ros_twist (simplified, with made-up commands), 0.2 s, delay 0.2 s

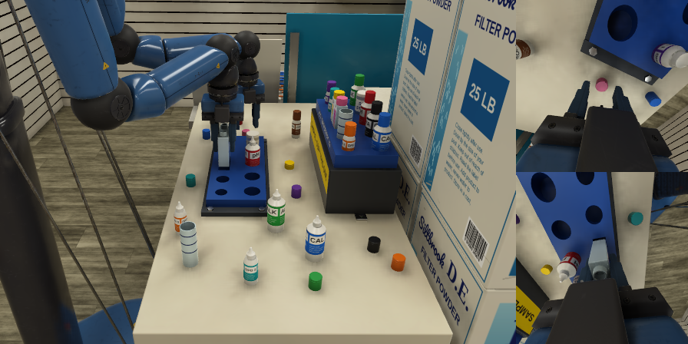R 359 51 80, 0 0 -100, -98 20 0, 29. L 451 259 39, 0 0 -100, -100 -6 0, 44. Base. Camera 235 -916 566, 18 85 -50, 98 -20 1

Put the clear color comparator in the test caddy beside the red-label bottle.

right_twist: {linear: {x: 0.001, y: 0.000, z: -0.057}, angular: {x: 0.00, y: 0.00, z: 0.00}}
right_gripper: {position: 0.000}
left_twist: {linear: {x: 0.003, y: 0.000, z: -0.030}, angular: {x: 0.00, y: 0.00, z: 0.00}}
left_gripper: {position: 0.044}
cmd_vel: {linear: {x: 0.000, y: 0.000}, angular: {z: 0.00}}
